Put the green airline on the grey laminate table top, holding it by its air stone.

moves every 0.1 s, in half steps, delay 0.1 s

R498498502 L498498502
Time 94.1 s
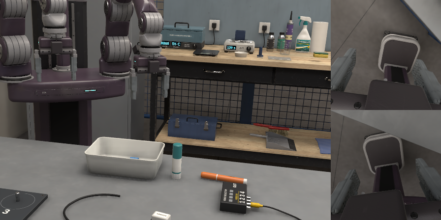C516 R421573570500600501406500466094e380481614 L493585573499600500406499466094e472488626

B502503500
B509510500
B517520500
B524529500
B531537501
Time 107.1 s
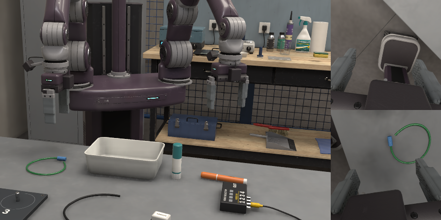C516 R431591534500600500486500401094e429483581 L552585552499600500406499466094e530488604

R503484510
hold
hold
hold
hold
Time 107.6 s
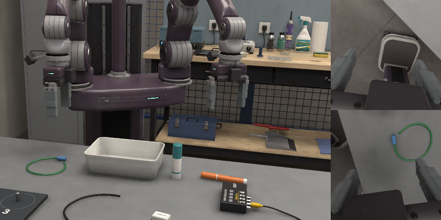C516 R431588535500600501486501401094e429482585 L552585552499600500406499466094e530488604

hold
R502498502
hold
hold
hold
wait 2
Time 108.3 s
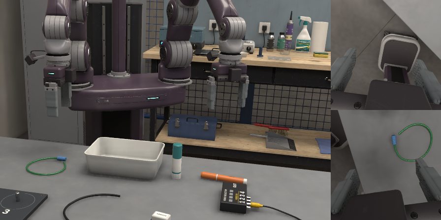C516 R431588535500600501486501401094e429482585 L552585552499600500406499466094e530488604

hold
hold
hold
hold
hold
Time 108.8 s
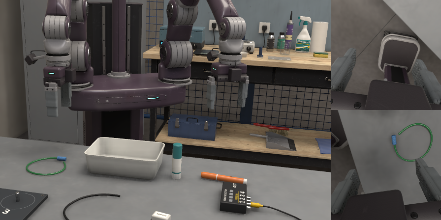C516 R431588535500600501486501401094e429482585 L552585552499600500406499466094e530488604

done
